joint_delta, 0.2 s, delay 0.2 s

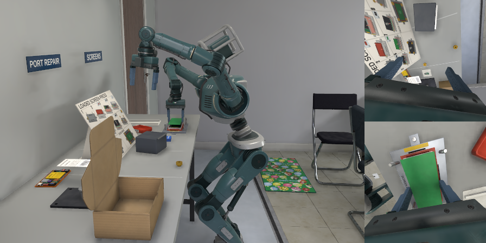R joints 124 37 -113 137 -72 71 17, 283 -116 58, 1 0 -100, 97 -26 1, 70. L joints 145 42 -126 62 -59 105 -120, 493 375 332, 12 -2 -99, -72 69 -10, 110. Torso joints 268. Base. Camera 560 1782 504, -16 -96 -23, -99 17 -1

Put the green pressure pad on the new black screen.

R492499494502488493503498 L500501500501500499500500 B500500500
